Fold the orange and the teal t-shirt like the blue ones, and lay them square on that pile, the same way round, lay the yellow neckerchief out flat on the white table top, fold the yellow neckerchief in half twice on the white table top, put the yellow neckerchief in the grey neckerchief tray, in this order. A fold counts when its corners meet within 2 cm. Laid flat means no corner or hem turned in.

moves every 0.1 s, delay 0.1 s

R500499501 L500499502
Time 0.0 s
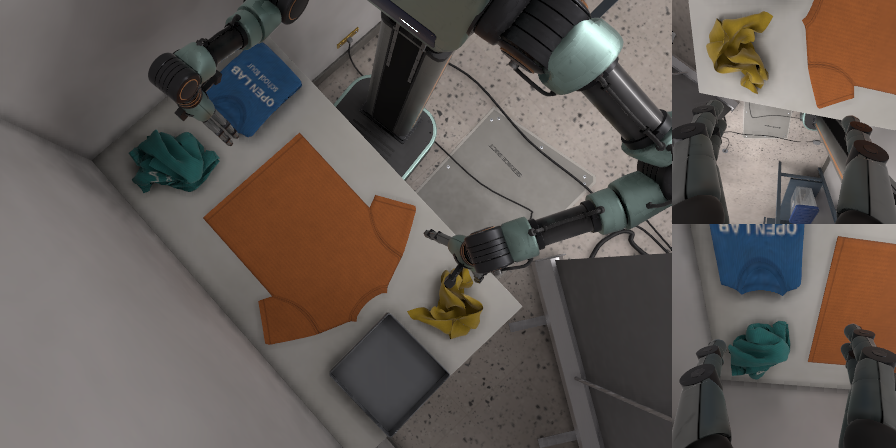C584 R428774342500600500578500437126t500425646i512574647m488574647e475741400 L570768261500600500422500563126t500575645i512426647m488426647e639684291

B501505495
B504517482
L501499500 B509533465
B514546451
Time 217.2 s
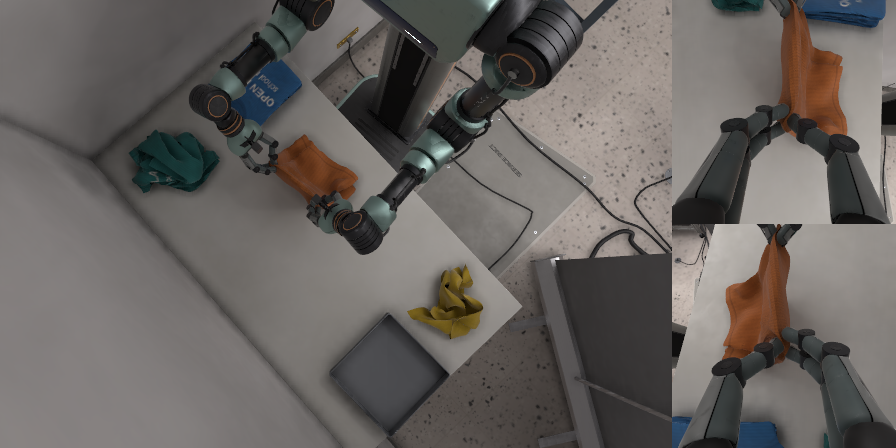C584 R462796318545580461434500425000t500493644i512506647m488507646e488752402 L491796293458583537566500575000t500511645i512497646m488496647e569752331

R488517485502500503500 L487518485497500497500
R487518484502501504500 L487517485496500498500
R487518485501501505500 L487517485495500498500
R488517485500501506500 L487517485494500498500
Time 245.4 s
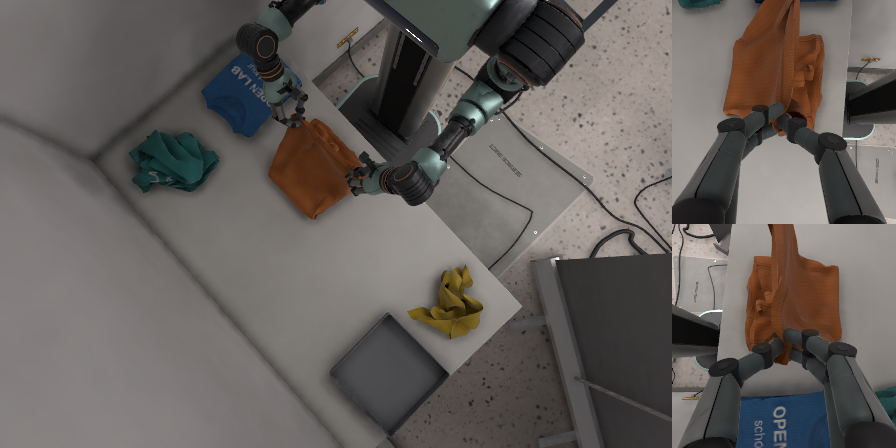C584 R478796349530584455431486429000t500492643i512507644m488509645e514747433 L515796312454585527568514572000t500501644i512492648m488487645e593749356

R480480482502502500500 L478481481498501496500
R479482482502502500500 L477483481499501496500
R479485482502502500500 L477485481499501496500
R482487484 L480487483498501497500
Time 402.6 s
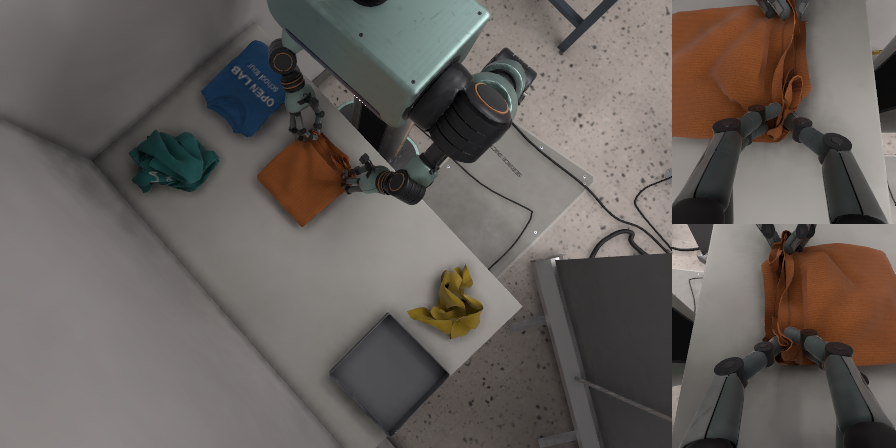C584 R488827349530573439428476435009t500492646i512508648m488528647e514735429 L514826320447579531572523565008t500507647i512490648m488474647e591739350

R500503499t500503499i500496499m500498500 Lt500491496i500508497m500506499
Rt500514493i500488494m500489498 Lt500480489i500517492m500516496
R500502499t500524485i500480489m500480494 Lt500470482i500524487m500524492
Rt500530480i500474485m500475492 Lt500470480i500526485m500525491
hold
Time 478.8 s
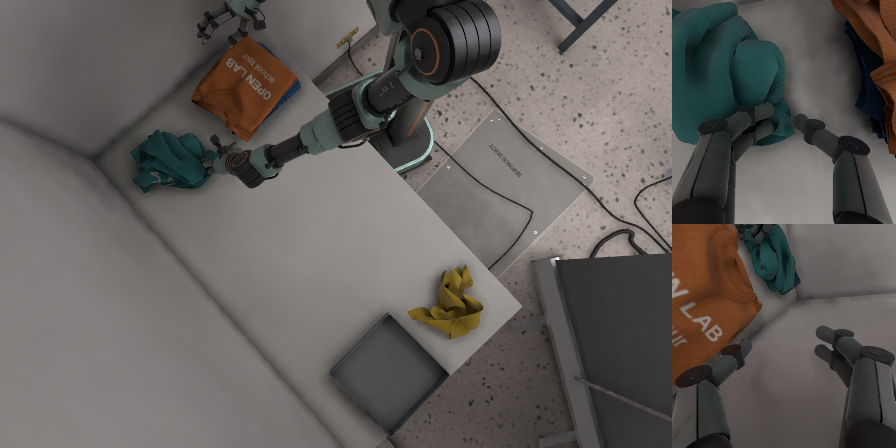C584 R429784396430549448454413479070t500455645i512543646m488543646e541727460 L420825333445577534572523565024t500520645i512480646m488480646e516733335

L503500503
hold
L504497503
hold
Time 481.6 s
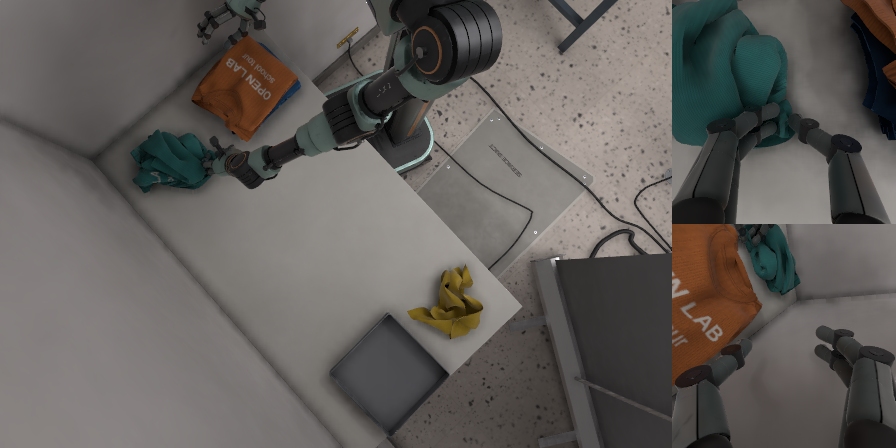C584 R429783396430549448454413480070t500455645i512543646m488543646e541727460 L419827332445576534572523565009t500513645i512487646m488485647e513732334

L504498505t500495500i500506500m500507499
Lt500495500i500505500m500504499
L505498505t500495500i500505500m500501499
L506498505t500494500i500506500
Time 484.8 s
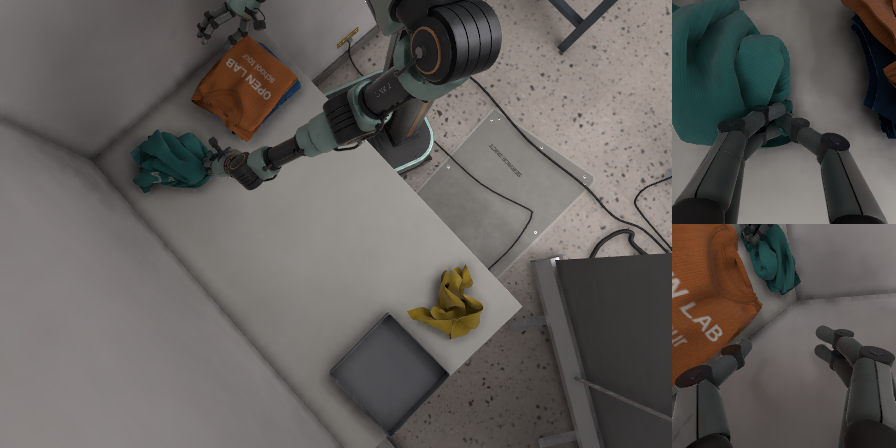C584 R429784396430549448454413479070t500455645i512543646m488543646e541727460 L419825332445577534572523565000t500504645i512493648m488492645e515733334

L506482498
L505482498
L505483498
L504483498500500500500
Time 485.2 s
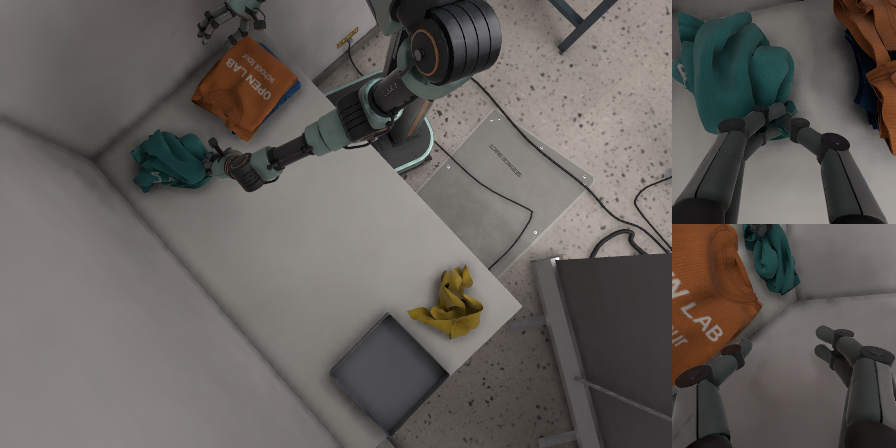C584 R429783396430549448454413480070t500455645i512543646m488543646e541727460 L420819329445577534572523565000t500504645i512493648m488492645e521735336

L504484498
L504488499
L503492500
hold
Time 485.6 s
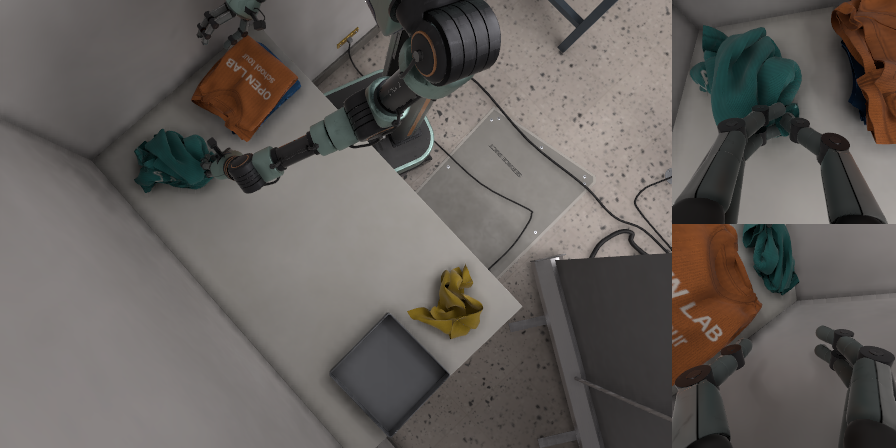C584 R429783396430549448454413480070t500455645i512543646m488543646e541727460 L421813327445577534572523566000t500504645i512493648m488492645e525736337

hold
hold
hold
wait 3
L502497502
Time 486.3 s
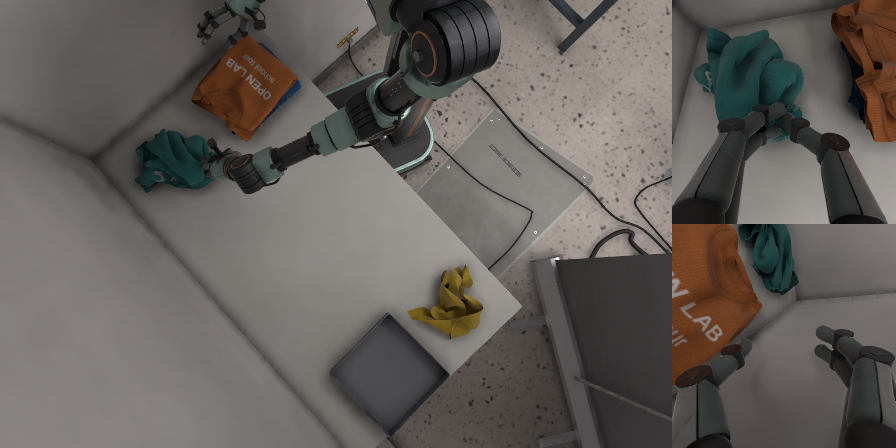C584 R429783396430549448454413480070t500455645i512543646m488543646e541727460 L421812327445577534572523565000t500504645i512493648m488492645e525737337

L502493500
L503487497500501499500
L504481493501502498500
L505473490502502498500
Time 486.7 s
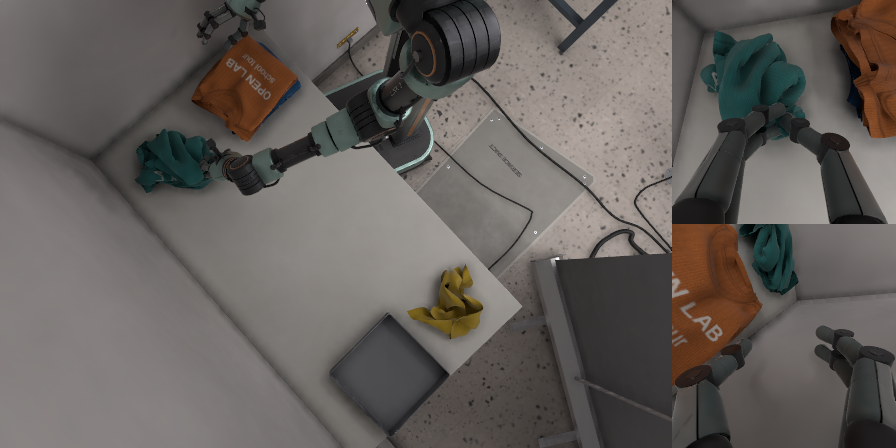C584 R429783396430549448454413480070t500455645i512543646m488543646e541727460 L422808325446577534573522565000t500504645i512493648m488492645e526737337

L505468488502503498500
L506465487502503498500
L505465487502503498500
L505464489502503498500
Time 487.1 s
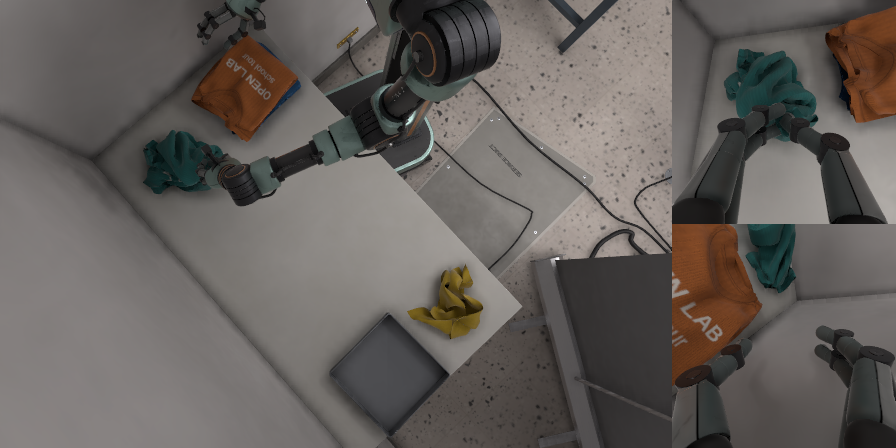C584 R429783396430549448454413480070t500455645i512543646m488543646e541727460 L424795319450578538575518563000t500504645i512493648m488492645e528737333

L505463489502503498500
L506464490500503499500
L505464490499504502500
L505464491498504504500
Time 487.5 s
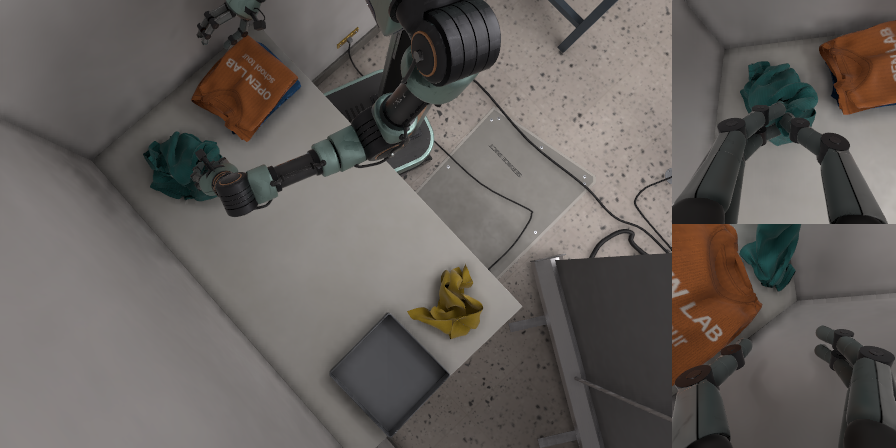C584 R429783396430549448454413480070t500455645i512543646m488543646e541727460 L426780314452578541578516561000t500504645i512493648m488492645e528737328

L505465491497504504500
L506464491497504504500
L505464492497504504500
L505464493497504505500
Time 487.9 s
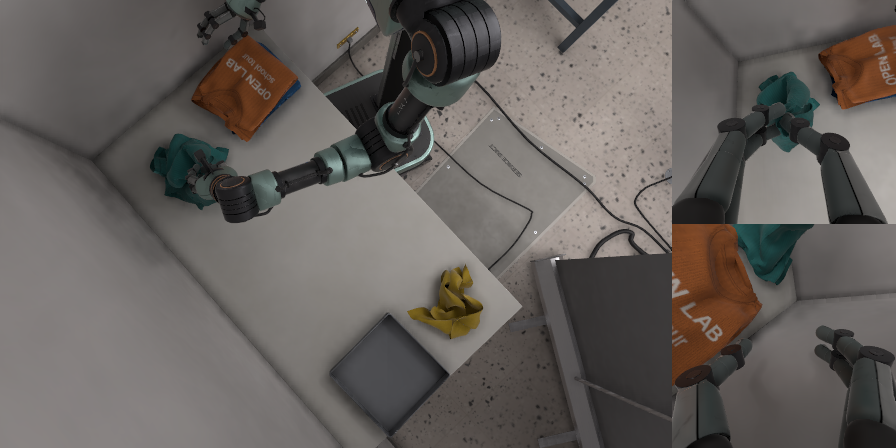C584 R429783396430549448454413480070t500455645i512543646m488543646e541727460 L428765308450577540580523556000t500504645i512493648m488492645e530736322

L505463494497504505500
L505464494497504504500
L505463495496505504500
L504463496496504505500
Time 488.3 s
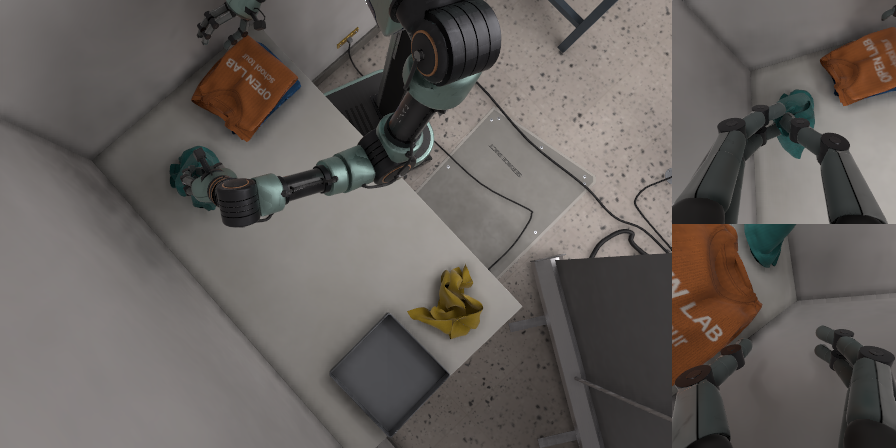C584 R429783396430549448454413480070t500455645i512543646m488543646e541727460 L429750304447575540581530551000t500504645i512493648m488492645e531735315

L504464498497504505500
L504462498497503506500
L505462499496503506500
L505463499496503506500
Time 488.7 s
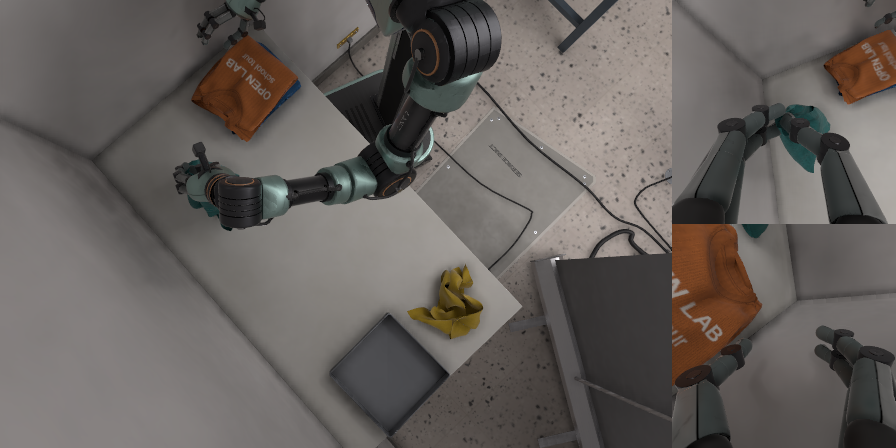C584 R429783396430549448454413480070t500455645i512543646m488543646e541727460 L431734302443573538580539545000t500504645i512493648m488492645e530732308

L504462499496503506500
L504463500496503506500
L503463500496503506500
L503463501496503506500
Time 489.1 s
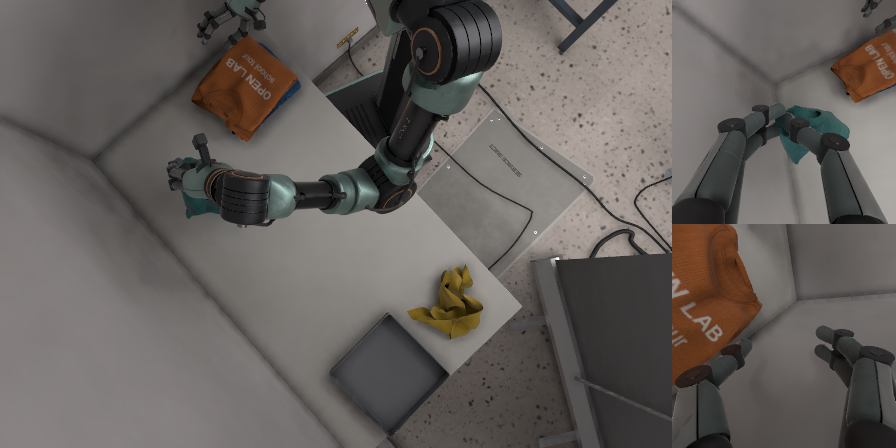C584 R429783396430549448454413480070t500455645i512543646m488543646e541727460 L433719300438570536578549540000t500504645i512493648m488492645e530728300

L503462501496503506500
L502467502496503505500
L501475503497502504500
L501484504498501503500
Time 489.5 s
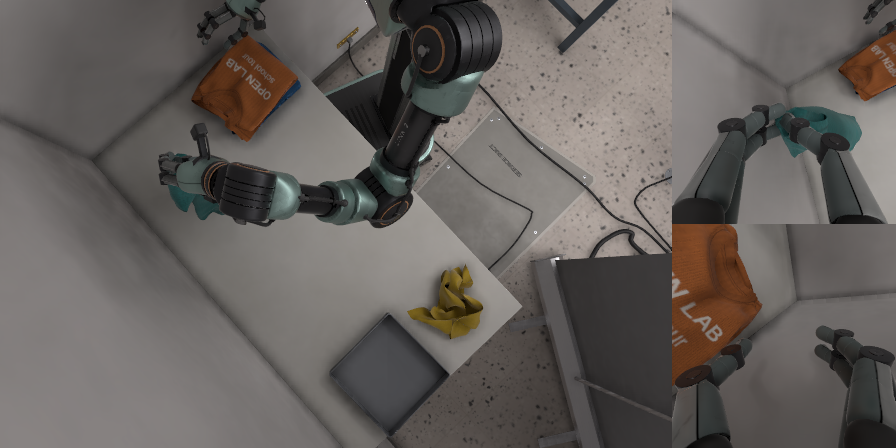C584 R429783396430549448454413480070t500455645i512543646m488543646e541727460 L433704299434567535575556534000t500504645i512493648m488492645e527723293

L501490504499501502500
L500495503
hold
hold
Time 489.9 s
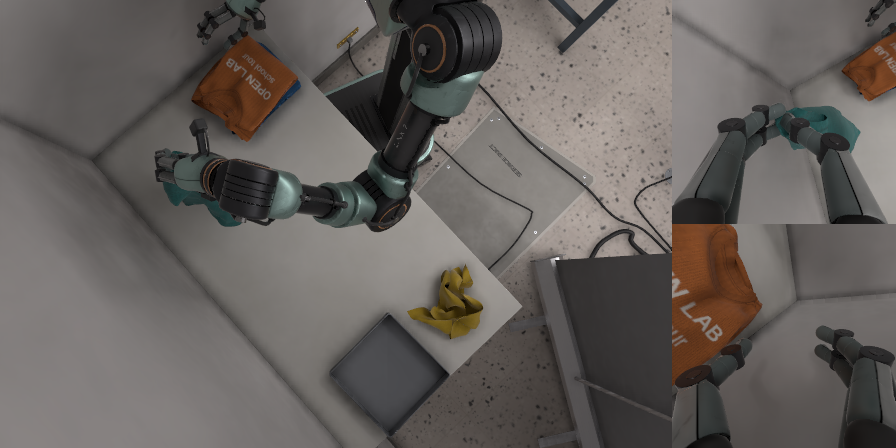C584 R429783396430549448454413480070t500455645i512543646m488543646e541727460 L433700299433565534574559533000t500504645i512493648m488493645e526721291

L500501504
hold
hold
L501500505
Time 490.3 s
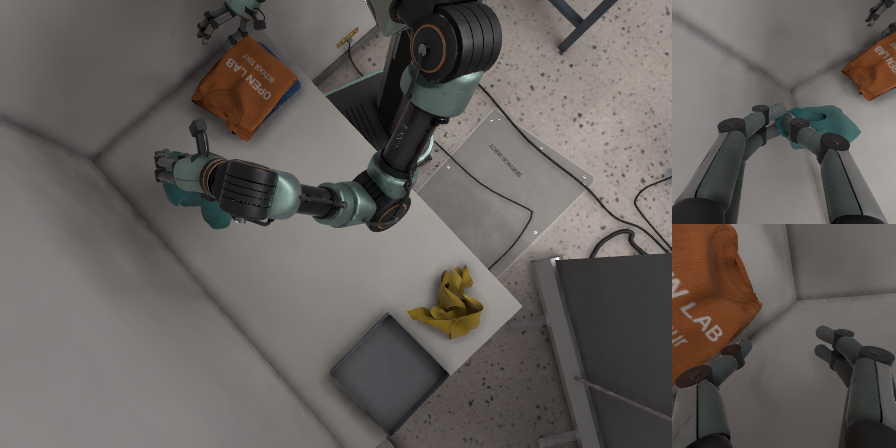C584 R429783396430549448454413479070t500455645i512543646m488543646e541727460 L433700299433565534574559533000t500504645i512493648m488493645e525721291

L500501506
hold
hold
hold
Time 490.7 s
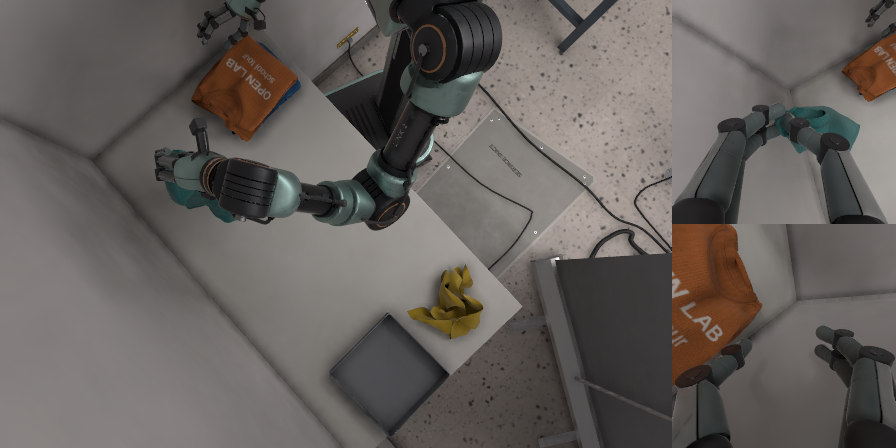C584 R429783396430549448454413479070t500455645i512543646m488543646e541727460 L433701300433565534574559533000t500504645i512493648m488493645e525722292

hold
hold
hold
hold
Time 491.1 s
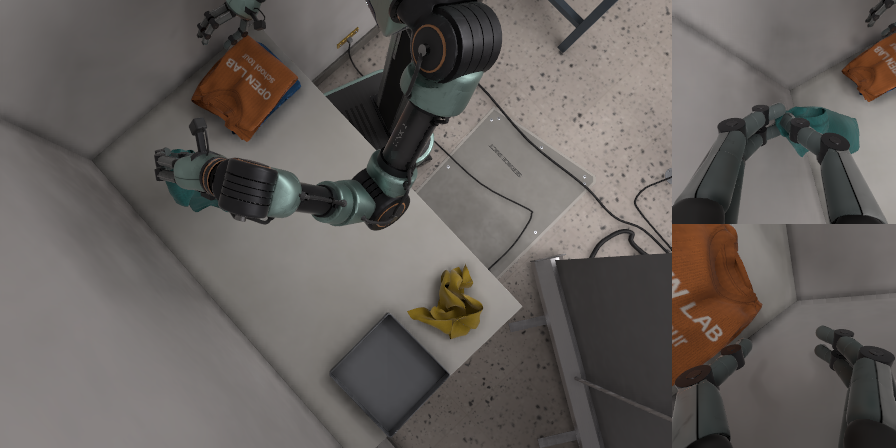C584 R429783396430549448454413479070t500455645i512543646m488543646e541727460 L433701300433565534574559533000t500504645i512493648m488493645e525722292

hold
hold
hold
hold
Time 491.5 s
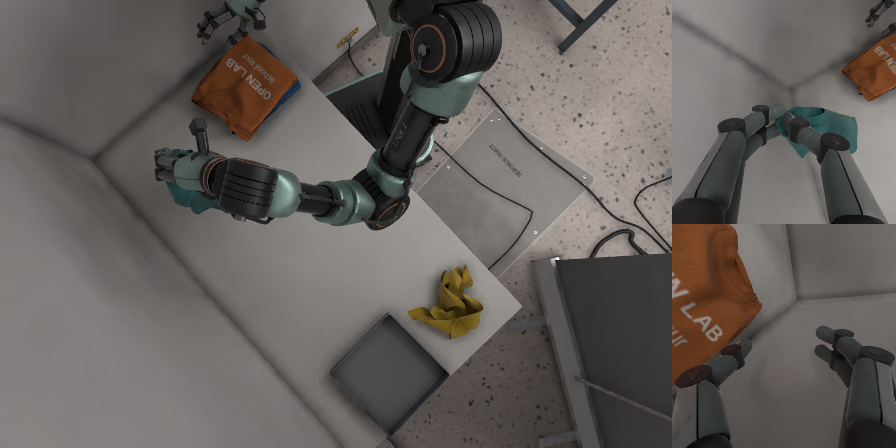C584 R429783396430549448454413480070t500455645i512543646m488543646e541727460 L433701300433565534574559533000t500504645i512493648m488493645e525722292

hold
hold
hold
hold
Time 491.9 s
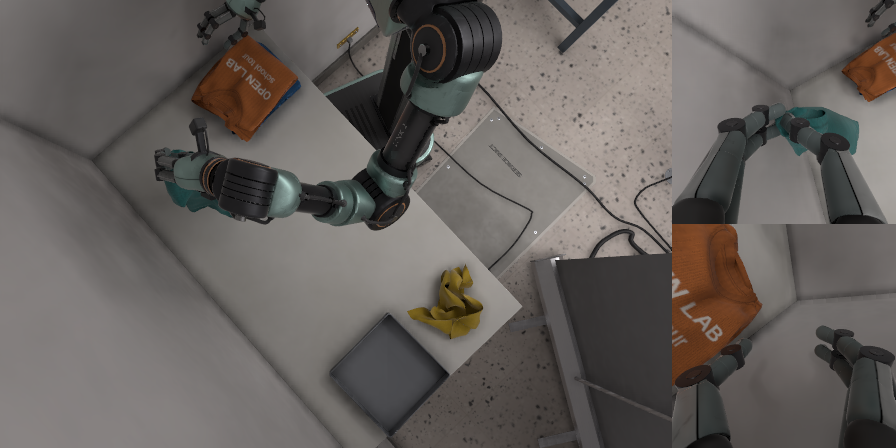C584 R429783396430549448454413480070t500455645i512543646m488543646e541727460 L433701300433565534574559533000t500504645i512493648m488493645e525722292

hold
hold
hold
hold
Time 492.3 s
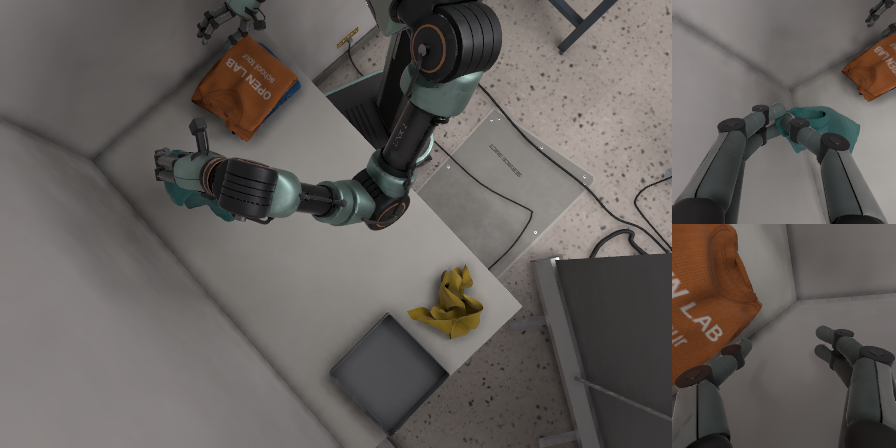C584 R429783396430549448454413480070t500455645i512543646m488543646e541727460 L433701300433565534574559533000t500504645i512493648m488493645e525722292

hold
hold
hold
hold
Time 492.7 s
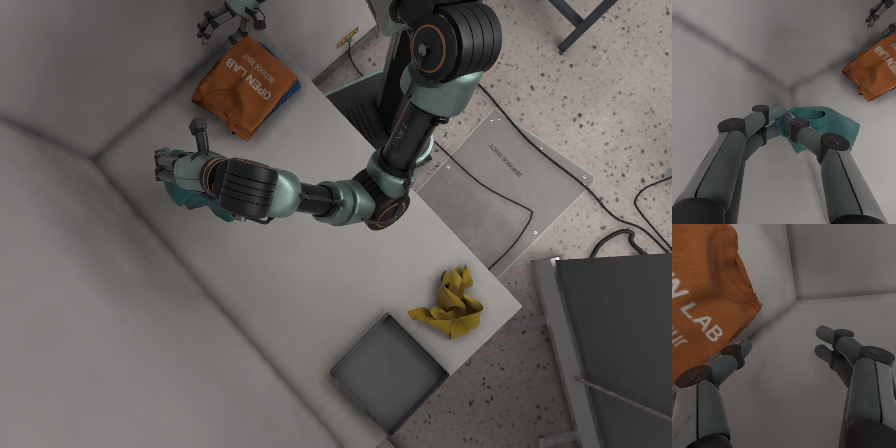C584 R429783396430549448454413480070t500455645i512543646m488543646e541727460 L433701300433565534574559533000t500504645i512493648m488493645e525722292

hold
hold
hold
hold
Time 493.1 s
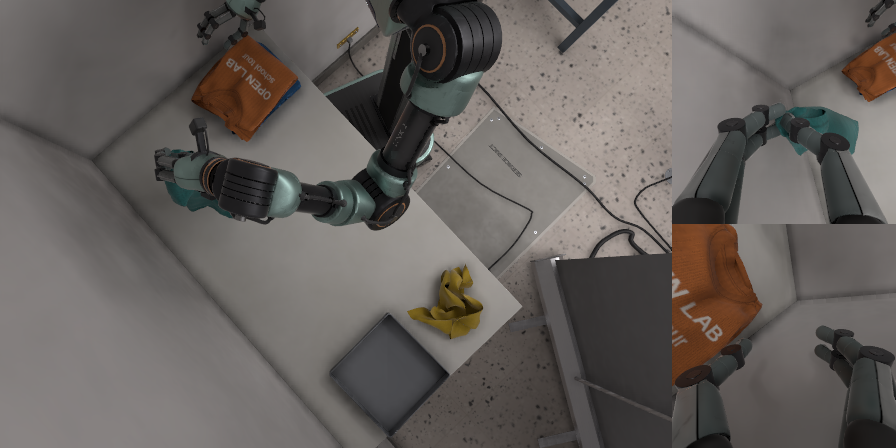C584 R429783396430549448454413480070t500455645i512543646m488543646e541727460 L433701300433565534574559533000t500504645i512493648m488493645e525722292

hold
hold
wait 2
B499505506
B496517519
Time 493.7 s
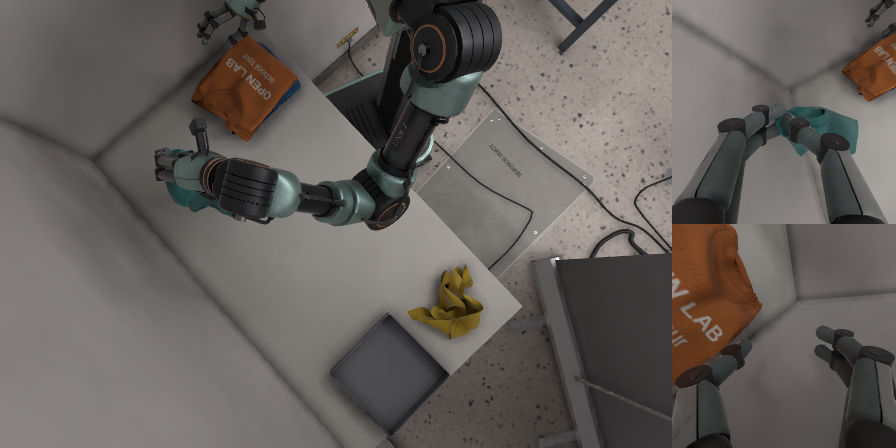C584 R429783396430549448454413480070t500455645i512543646m488543646e541727460 L433701300433565534574559533000t500504645i512493648m488493645e525722292

L502500502 B491532535
B487545549
B483553560
B480555564
